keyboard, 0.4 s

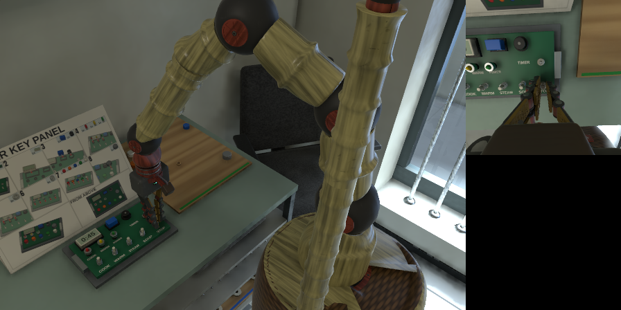R -196 889 810, 0 100 -1, 70 0 72, 11. Base. Camera 946, 1 63 78, 100 -2 0

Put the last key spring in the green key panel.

> f9 s1 z15
